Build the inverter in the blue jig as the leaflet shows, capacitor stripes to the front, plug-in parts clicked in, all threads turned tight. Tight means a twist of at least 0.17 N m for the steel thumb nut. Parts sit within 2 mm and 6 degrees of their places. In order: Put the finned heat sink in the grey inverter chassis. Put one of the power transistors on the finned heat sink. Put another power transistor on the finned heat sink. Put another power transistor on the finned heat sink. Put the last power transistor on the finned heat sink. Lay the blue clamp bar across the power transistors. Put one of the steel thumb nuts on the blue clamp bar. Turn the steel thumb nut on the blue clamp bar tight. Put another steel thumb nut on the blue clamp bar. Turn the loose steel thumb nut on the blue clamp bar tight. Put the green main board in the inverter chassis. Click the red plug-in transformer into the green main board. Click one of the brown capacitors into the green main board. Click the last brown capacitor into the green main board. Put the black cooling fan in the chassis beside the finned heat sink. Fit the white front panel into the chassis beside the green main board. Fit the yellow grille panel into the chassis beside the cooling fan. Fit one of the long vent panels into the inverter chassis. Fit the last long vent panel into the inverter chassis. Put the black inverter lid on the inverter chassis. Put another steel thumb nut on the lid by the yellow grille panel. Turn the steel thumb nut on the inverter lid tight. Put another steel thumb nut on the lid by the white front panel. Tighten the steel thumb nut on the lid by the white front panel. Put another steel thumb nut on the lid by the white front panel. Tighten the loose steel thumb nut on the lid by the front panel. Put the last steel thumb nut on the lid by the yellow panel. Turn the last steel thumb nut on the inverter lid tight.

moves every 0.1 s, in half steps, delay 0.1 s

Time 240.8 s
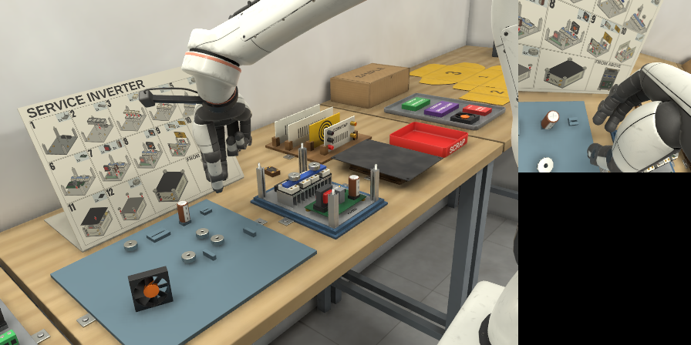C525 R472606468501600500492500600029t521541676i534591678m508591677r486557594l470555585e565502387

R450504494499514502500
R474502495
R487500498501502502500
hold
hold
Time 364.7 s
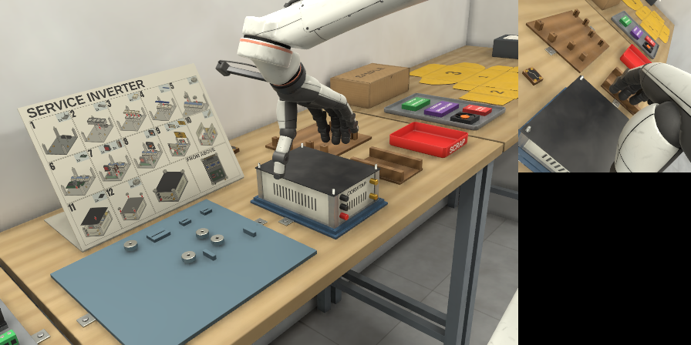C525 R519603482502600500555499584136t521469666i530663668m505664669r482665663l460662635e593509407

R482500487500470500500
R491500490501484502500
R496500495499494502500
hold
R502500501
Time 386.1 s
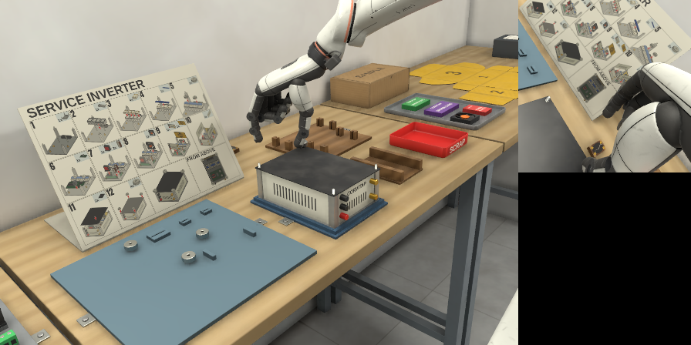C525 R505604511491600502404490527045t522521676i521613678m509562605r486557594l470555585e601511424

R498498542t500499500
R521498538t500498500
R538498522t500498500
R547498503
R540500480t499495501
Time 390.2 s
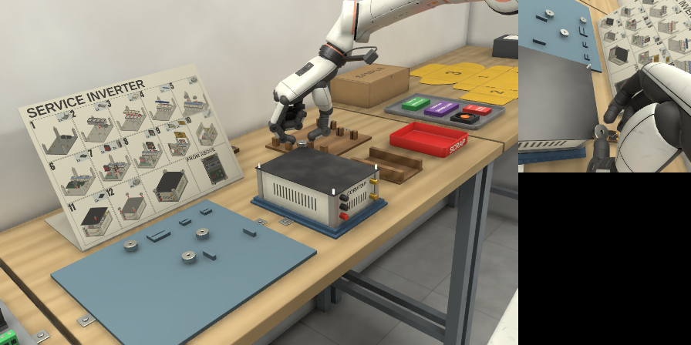C525 R519609513497600498403496476013t524542654i525591657m509561606r486557594l470555585e598520439

hold
Ri500495500
Rt500503500i500495500
Rt500497500i501495500
Rt500497500i501494500
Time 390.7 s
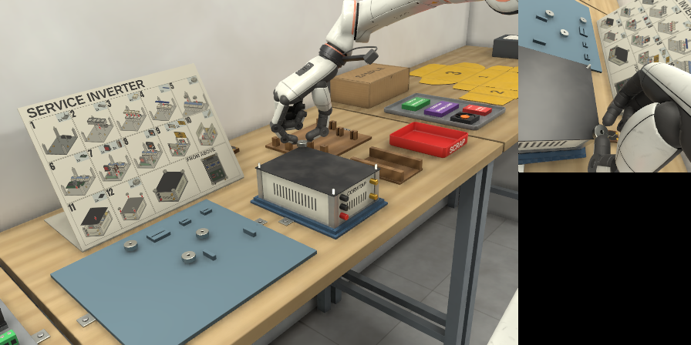C525 R519609514497600498403496476006t524546655i525585657m509561606r486557594l469555585e598520439

Rt500499500i500499499
Rt501510496i501491494m500501497r500500497l501501498
Rt502520491i503483489m500499495r500500496l501501496
Rt503526487i505476485m500500495r500500496
Rm500500495r500500496l501501496
Ri505475485m500500495r500500496l501501496
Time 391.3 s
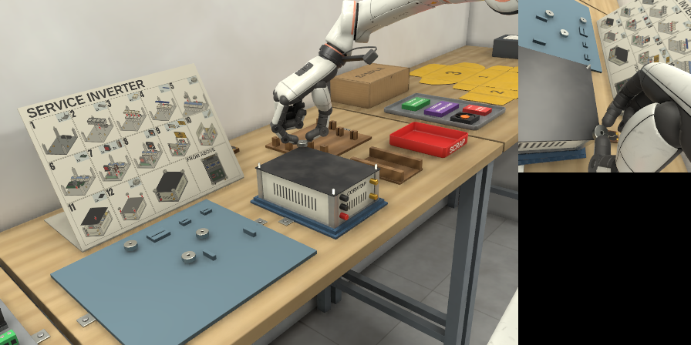C525 R519609513497600498403496476005t524546654i525584657m509561601r486557591l470556582e598520439

R502498499500518500500t505526487m500500496r500500496
R502498501500550500500m500500496r500501496l500501497
R504498501502570499500t507526487m500500496r500501496l500501497
R504498499502574501500
R504498499502568501500m500500496r500501496l500501497
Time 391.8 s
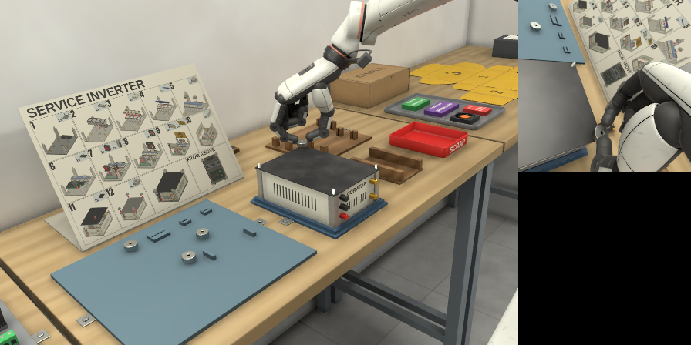C525 R519609513497600498400497508005t521546655i527584657m509562594r486558585l469558576e602514431

R504498499502556499500
R504500499502546499500m500501497r500501497l500501497
R506500498502542499500m500502498r499502498
R504500499502542499500
R504500499502538499500
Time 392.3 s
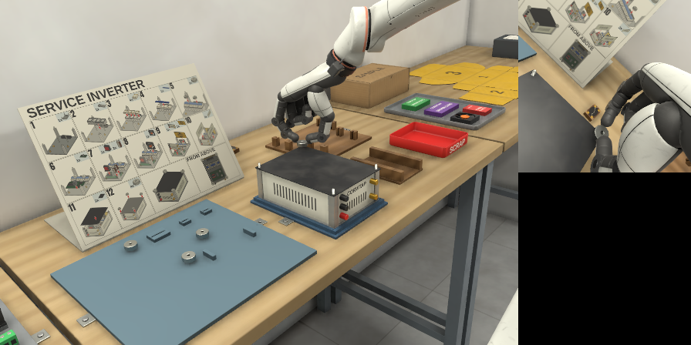C525 R520609514497600500418497557005t521547655i527584657m509563590r486559580l469559572e605508418

R503500497502536499500
R503500497500534500500
R503500497500534500500t509526487r500502499
R504498499500526500500
hold
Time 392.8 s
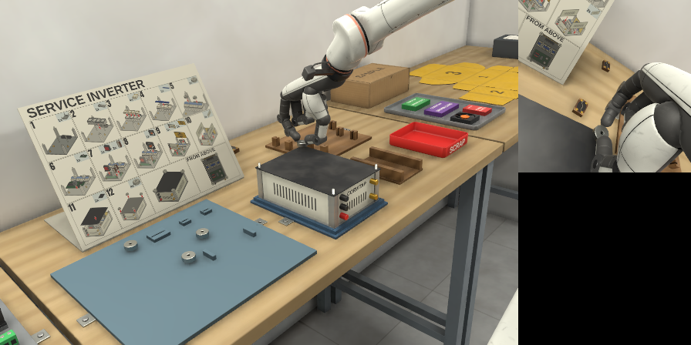C525 R520609514498600502442497582006t521547655i527584657m509563589r486560579l469559572e606507413

hold
Rt508525487i503476485
Rt504512495i501488494
Rt499500500i499500500
Rt500499500i500501500
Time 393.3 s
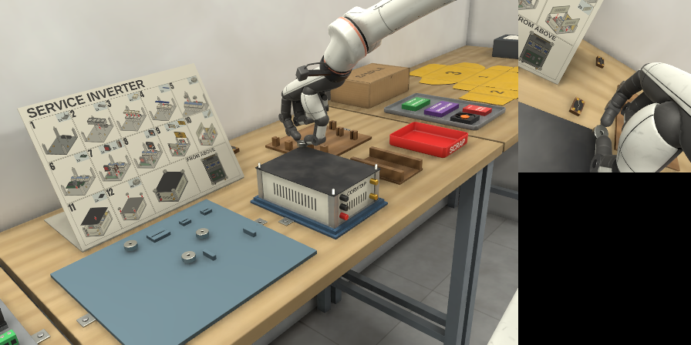C525 R521609514498600502447497584006t522547655i527584657m509563589r486561579l469559572e605507413

Rt500498500i500502500
Rt500497500i500503500
Rt501494500i499507500m500499505r500499502l500499502
Rt502497500i499506499m500499508r500497509l501497508
Ri498504499m500499508r500498506l500498506
Rm500500509r500496506l501499504
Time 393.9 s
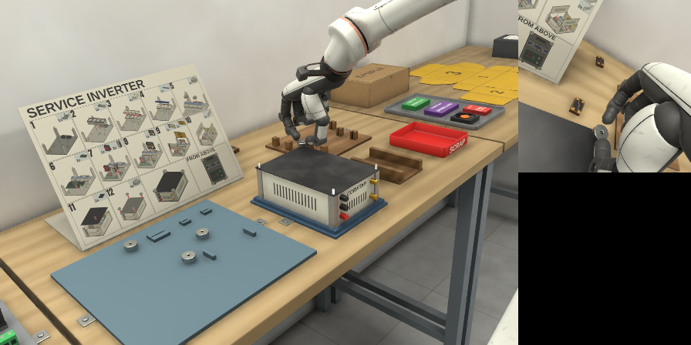C525 R521609514498600502447497585013t523542655i526590657m509562593r486560582l469558574e605507413

Rm500500508r500497505l501498504
Rm500500507l502498504
Rt501500500m500500503r500500503l501498504
Rm500500502r500500502l501500502
Rr500501502l500501502
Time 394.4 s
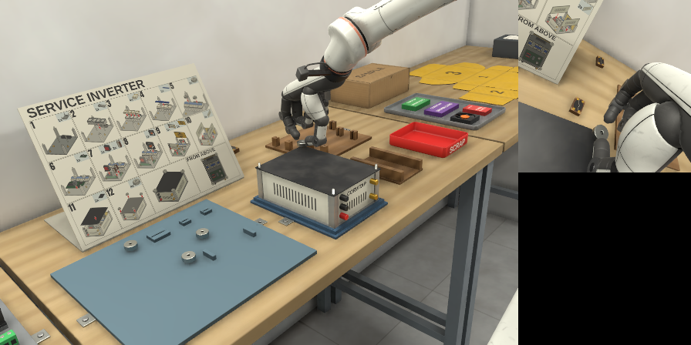C525 R521609514498600502447497585014t524542655i525592657m509562605r486556591l470554583e605507413

Rr500501502
Rr500501502
Rl500500501
Rt500505500i501495500
hold
Ri501495500
Rt500503500i500495500
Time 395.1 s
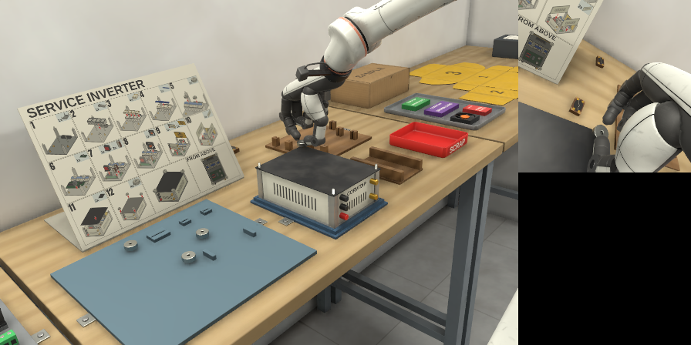C525 R521609514498600502447497585008t525546655i525587657m509562605r486557594l469555585e605507413

Rt500497500i500495500
Ri500495500
R500498500t500499500i500499500
R501498498t500508497i501494496m500500498r500500498l501500498
Rt502517493i503486492m500500495r500500496l501501496
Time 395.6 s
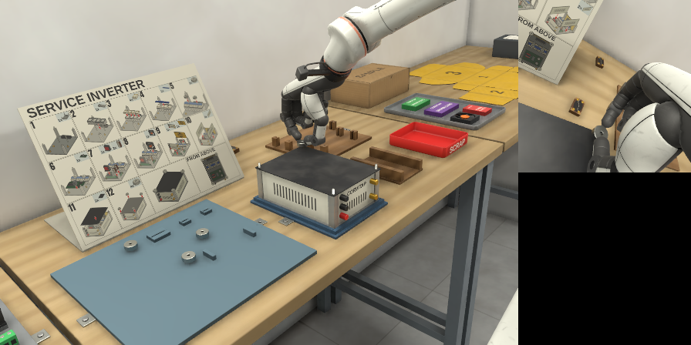C525 R521609514498600502447497585007t524544655i525583657m509562605r486557594l469555585e605507413

Rt503524488i505478486r500500496
Rt503525487i505476485m500500495r500500496l501501496
Rt503526487i505475485m500500496r500500496l501501496
R501498498500512500500m500500496r500500496
R501498498500528500500m500500496r500501496l500501497
